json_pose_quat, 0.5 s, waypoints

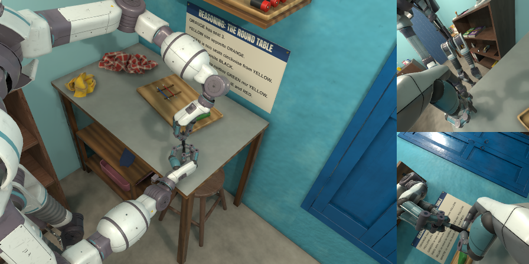R 572 189 97, 13 98 18, 99 -14 7, 0, tips 24 43 134, 27 68 136, 8 56 79. L 569 188 167, 1 1 -100, 94 35 1, 0, tips 21 -49 152, 34 -71 155, 8 -66 153. Base. Camera 368 -681 1110, 20 67 -72, 98 -20 8
{"right": {"position": [0.572, 0.189, 0.097], "rotation": [0.487, -0.467, -0.439, -0.593], "gripper": 0.000, "thumb": [0.024, 0.043, 0.134], "index": [0.027, 0.068, 0.136], "middle": [0.008, 0.056, 0.079]}, "left": {"position": [0.569, 0.188, 0.167], "rotation": [0.002, -0.569, -0.822, -0.007], "gripper": 0.000, "thumb": [0.021, -0.049, 0.152], "index": [0.034, -0.071, 0.155], "middle": [0.008, -0.066, 0.153]}, "base": [0.000, 0.000, 0.000]}

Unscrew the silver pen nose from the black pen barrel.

{"right": {"position": [0.572, 0.188, 0.097], "rotation": [0.487, -0.467, -0.438, -0.594], "thumb": [0.025, 0.053, 0.129], "index": [0.029, 0.057, 0.129]}, "left": {"position": [0.567, 0.191, 0.169], "rotation": [-0.003, -0.052, -0.999, -0.001], "thumb": [0.022, -0.055, 0.150], "index": [0.033, -0.065, 0.153], "middle": [0.008, -0.064, 0.152]}}
